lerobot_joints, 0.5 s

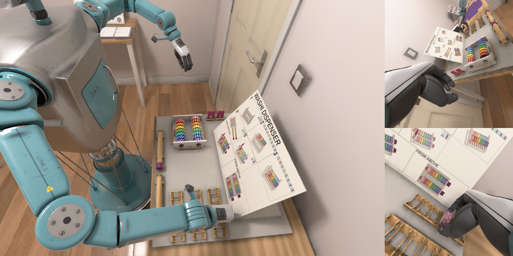R joints 65 52 -84 68 80 -29 13, 584 -356 38, -2 15 -99, 99 11 0, 21, tips 15 22 124, 15 72 125, 6 44 70. L joints 67 84 -70 125 81 -42 -9, 430 293 215, 17 2 -99, -66 75 -9, 16, tips 16 -31 124, 24 -62 125, 6 -62 125. Torso joints 347. Base. Camera 470 -543 760, 1 63 -78, 100 2 4
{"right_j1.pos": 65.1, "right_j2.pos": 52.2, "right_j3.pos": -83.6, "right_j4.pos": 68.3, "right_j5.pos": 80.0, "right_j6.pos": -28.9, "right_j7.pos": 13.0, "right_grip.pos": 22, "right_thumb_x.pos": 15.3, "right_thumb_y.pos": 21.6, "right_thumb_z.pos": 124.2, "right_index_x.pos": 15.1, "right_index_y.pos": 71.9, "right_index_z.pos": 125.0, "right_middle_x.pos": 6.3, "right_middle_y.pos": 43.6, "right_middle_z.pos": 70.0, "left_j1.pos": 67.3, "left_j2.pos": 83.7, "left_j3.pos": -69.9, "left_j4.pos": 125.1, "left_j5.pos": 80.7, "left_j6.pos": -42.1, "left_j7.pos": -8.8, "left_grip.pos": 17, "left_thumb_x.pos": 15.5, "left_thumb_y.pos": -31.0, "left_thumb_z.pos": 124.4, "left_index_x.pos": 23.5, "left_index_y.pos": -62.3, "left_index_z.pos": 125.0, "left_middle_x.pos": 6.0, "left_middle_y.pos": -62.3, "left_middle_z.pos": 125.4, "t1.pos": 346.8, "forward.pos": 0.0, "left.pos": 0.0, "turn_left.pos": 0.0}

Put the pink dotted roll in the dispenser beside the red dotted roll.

{"right_j1.pos": 70.0, "right_j2.pos": 57.5, "right_j3.pos": -82.3, "right_j4.pos": 81.9, "right_j5.pos": 71.2, "right_j6.pos": -36.9, "right_j7.pos": 25.8, "right_grip.pos": 6, "right_thumb_x.pos": 16.2, "right_thumb_y.pos": 32.6, "right_thumb_z.pos": 122.4, "right_index_x.pos": 17.2, "right_index_y.pos": 59.9, "right_index_z.pos": 122.9, "right_middle_x.pos": 6.4, "right_middle_y.pos": 43.7, "right_middle_z.pos": 64.1, "left_j1.pos": 67.3, "left_j2.pos": 83.7, "left_j3.pos": -69.9, "left_j4.pos": 125.0, "left_j5.pos": 80.7, "left_j6.pos": -42.1, "left_j7.pos": -8.8, "left_grip.pos": 17, "left_thumb_x.pos": 15.4, "left_thumb_y.pos": -31.3, "left_thumb_z.pos": 124.4, "left_index_x.pos": 24.0, "left_index_y.pos": -62.7, "left_index_z.pos": 124.8, "left_middle_x.pos": 6.0, "left_middle_y.pos": -62.5, "left_middle_z.pos": 125.5, "t1.pos": 346.8, "forward.pos": 0.1, "left.pos": 0.0, "turn_left.pos": 0.0}
